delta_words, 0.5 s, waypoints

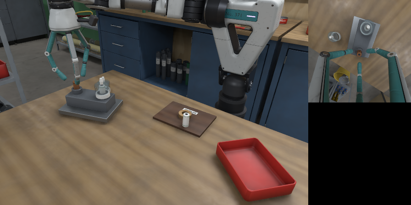R -245 298 659, 0 100 0, -52 0 -85, 51, tips 0 -32 199, 28 16 199, -28 16 199. Camera 410, 0 51 86, 100 -1 0

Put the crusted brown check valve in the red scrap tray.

R left 1 down 23 tipaway 0 close 17t500509499i491494499m509495499
